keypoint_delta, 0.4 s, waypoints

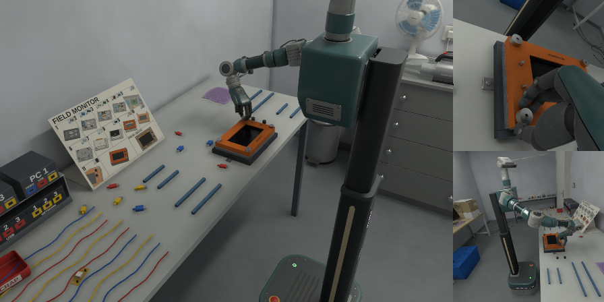R 66 845 1511, 1 100 1, 49 0 -87, 21, tips 15 29 125, 24 64 126, 5 66 125, -10 42 57, -22 42 51. Base. Camera 1715, -1 57 82, 100 2 0

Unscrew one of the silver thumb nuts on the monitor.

R502500500536500505462500492t500497499i500503500m501501500r500499506l500499506 B500500500
